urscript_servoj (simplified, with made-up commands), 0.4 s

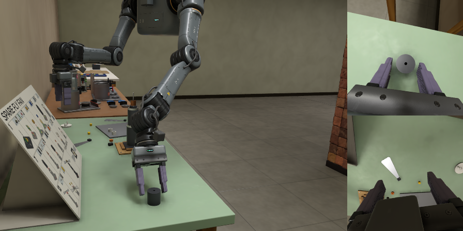R joints 29 -15 -25 68 1 -100 27, 541 22 188, 0 0 -100, 0 -100 0, 94. L joints 24 29 -2 36 5 -45 -120, 513 671 35, 20 54 -82, 94 -34 0, 54. Torso joints 553. Base. Camera 959 1319 438, -60 -76 -23, -79 61 3
right: servoj([0.5070, -0.2534, -0.4318, 1.1799, 0.0212, -1.7415, 0.4756])
right: rq_move(0)
left: servoj([0.4241, 0.5053, -0.0414, 0.6257, 0.0903, -0.7866, -2.0992])
left: rq_move(109)
set_torso([0.553])
set_base([0.000, 0.000, 0.0000])

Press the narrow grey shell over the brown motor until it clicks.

left: servoj([0.4883, 0.4927, -0.0752, 0.4892, 0.0949, -0.7068, -2.0930])
set_base([0.000, 0.000, 0.0002])
